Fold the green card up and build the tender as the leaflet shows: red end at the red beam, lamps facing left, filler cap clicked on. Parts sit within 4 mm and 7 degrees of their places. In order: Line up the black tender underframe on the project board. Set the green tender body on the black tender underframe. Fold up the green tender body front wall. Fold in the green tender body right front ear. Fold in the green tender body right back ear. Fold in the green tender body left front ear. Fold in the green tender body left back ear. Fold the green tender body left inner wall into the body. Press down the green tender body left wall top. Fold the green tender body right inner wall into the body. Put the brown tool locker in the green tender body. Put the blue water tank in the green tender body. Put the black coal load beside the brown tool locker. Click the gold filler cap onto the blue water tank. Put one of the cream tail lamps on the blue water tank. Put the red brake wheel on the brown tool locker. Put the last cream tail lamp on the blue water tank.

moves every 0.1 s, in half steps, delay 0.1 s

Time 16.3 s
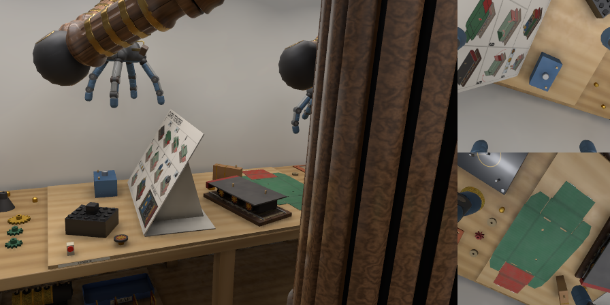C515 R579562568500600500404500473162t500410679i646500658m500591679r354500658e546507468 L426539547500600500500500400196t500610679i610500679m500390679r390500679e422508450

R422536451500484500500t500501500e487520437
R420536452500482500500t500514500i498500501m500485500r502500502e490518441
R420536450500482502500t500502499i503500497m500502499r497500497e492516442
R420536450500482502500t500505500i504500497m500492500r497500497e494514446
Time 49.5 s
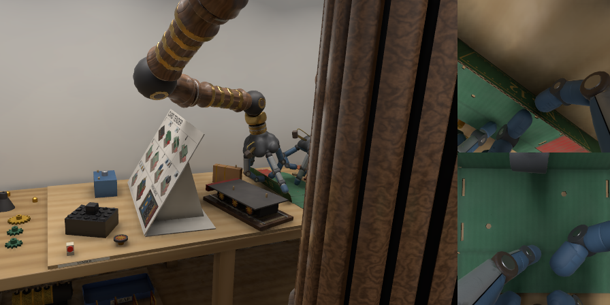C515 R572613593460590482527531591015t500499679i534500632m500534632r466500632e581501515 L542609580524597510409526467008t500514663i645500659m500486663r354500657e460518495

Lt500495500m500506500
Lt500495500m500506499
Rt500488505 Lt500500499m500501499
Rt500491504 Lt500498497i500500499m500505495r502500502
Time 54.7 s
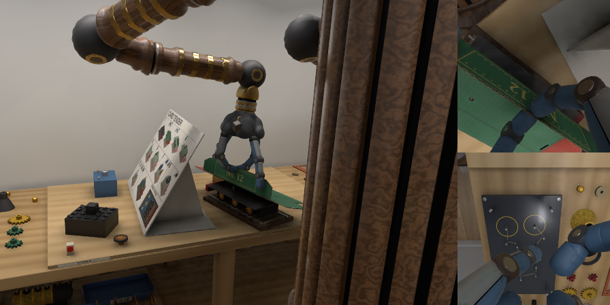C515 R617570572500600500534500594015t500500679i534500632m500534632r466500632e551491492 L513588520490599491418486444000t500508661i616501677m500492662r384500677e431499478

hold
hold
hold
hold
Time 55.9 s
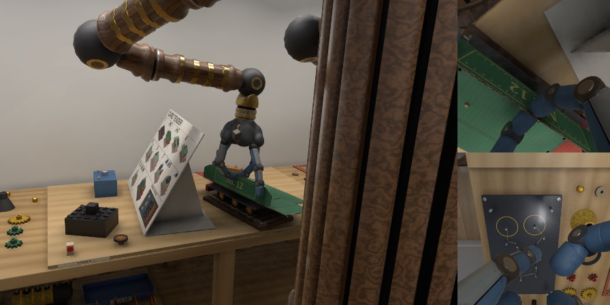C515 R617570572500600500534500594015t500500679i534500632m500534632r466500632e551491492 L513592520490599491418486444000t500508661i616501677m500492661r384499677e431500477

L502514498
hold
hold
L502498498
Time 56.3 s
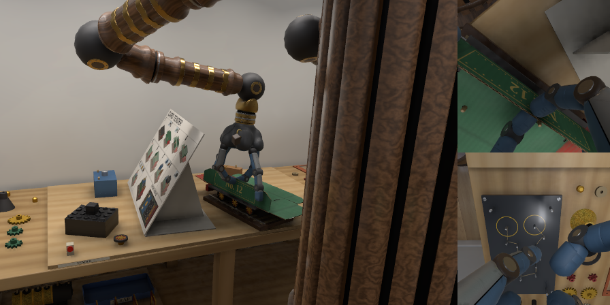C515 R617571572500600500534500594015t500500679i534500632m500534632r466500632e552491492 L513594520490599491418486444000t500508661i616501677m500492662r384499677e432500478

hold
Lt500494496m500509493
Lt500498499m500503498
Lt500501500m500499500
Lt500502500
Lm500498500
Lt500502500m500498500
Lt500506500i506500497m500493500r494500497
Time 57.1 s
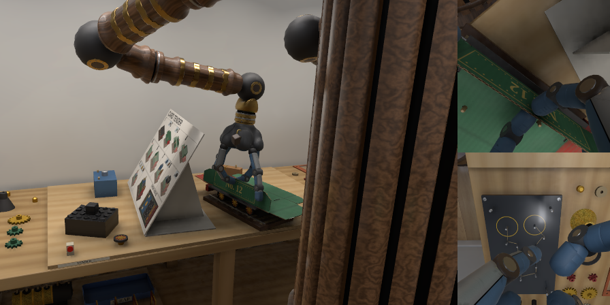C515 R617571572500600500534500594015t500500679i534500632m500534632r466500632e552491492 L513594520490599491418486444003t500511662i616501677m500489662r384500677e432500478

Lt500508500i514499492m500493500r483500491
Lt500505501i518499490m500494501r480500489
Li526499482r482500488
Li521499485r488500491
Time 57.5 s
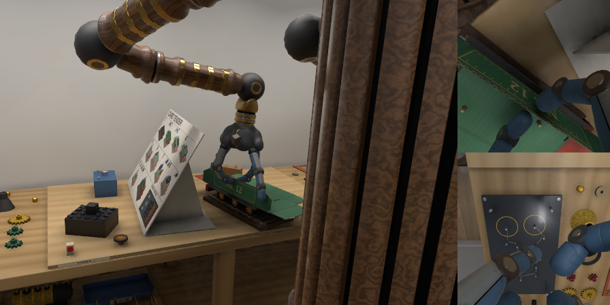C515 R617571572500600500534500594015t500500679i534500632m500534632r466500632e552491492 L513594520490599491418486444015t500518662i634500667m500483662r365500667e432500478

Li516499486r491500492
Li506500495r492500494
Li499500501
hold
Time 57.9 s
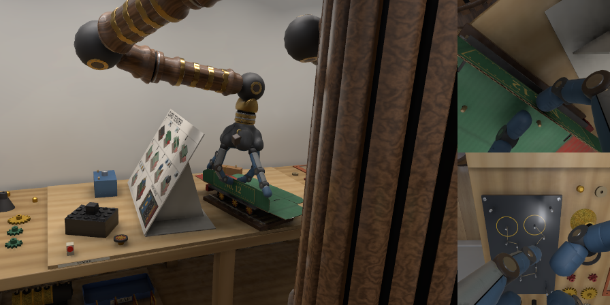C515 R617571572500600500534500594015t500500679i534500632m500534632r466500632e552491492 L513594520490599491418486444016t500518663i647500657m500483663r354500658e432500478

Lt500503500i499500501m500497500
Lt500510500m500491500
Lt500517501m500486500
Lt500513500
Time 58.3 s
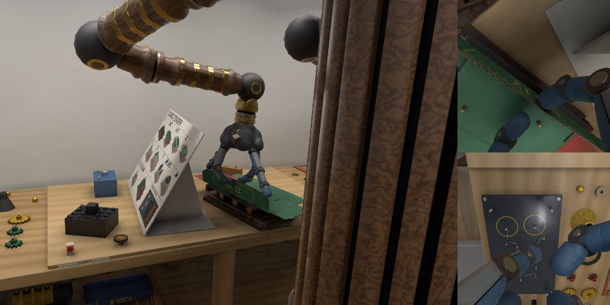C515 R617571572500600500534500594015t500500679i534500632m500534632r466500632e552491492 L513594520490599491418486444038t500531663i646500657m500473662r354500658e432500478

Lt500505500
hold
Lt500498500
L493498490
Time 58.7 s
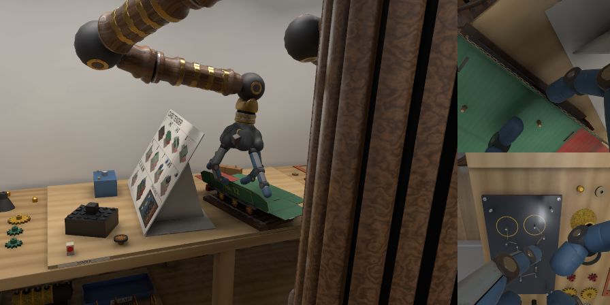C515 R617571572500600500534500594015t500500679i534500632m500534632r466500632e552491492 L513594520490599491418486444045t500533663i646500657m500468663r354500658e432500478

L485498483
L481494481
L481490481
L485476485
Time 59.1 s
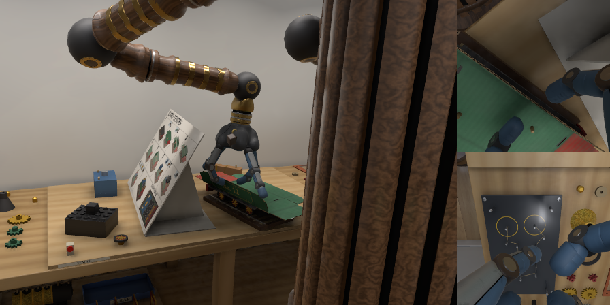C515 R617570572500600500534500594015t500500679i534500632m500534632r466500632e551491492 L508593516490599491418487444044t500532663i646500657m500468663r354500658e428499473

L491462489
L498450494
L502444496
L502446498
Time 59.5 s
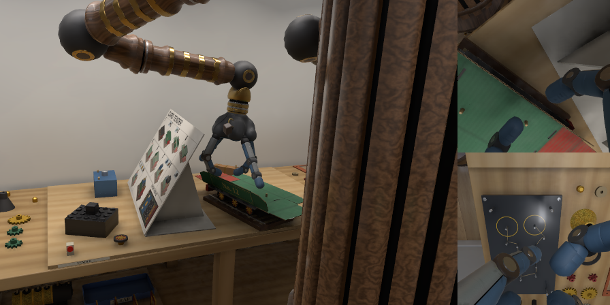C515 R618571572500600500534500594015t500500679i534500632m500534632r466500632e552491492 L507582515490599491418487444044t500532663i646500657m500468663r354500658e425494472

L500454498
L502474498
hold
hold
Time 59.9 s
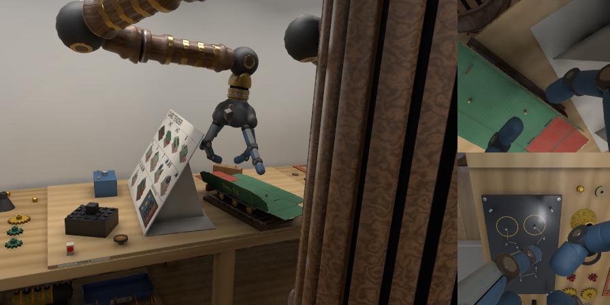C515 R617571572500600500534500594015t500500679i534500632m500534632r466500632e552491492 L507577516490599491418486444044t500532663i646500657m500468663r354500658e424491472

hold
L502498498
L502486498
L502468498
L502446498
L504424500e495458512
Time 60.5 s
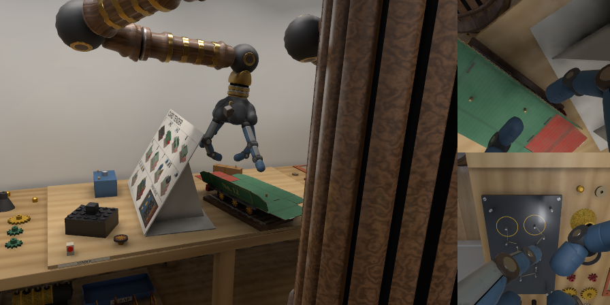C515 R617571572500600500534500594015t500500679i534500632m500534632r466500632e552491492 L507571516490599491418486444044t500532663i646500657m500468663r354500658e424488473

L504412498
L504410498
L502420498
L502438498
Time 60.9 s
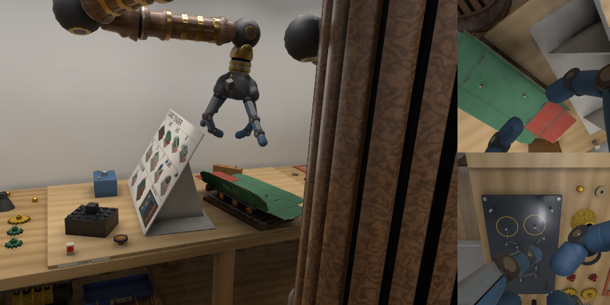C515 R618571572500600500534500594015t500500679i534500632m500534632r466500632e552491492 L507554516490599492418487444044t500532663i646500657m500468663r354500658e422478474

L502460498
hold
hold
L504498498
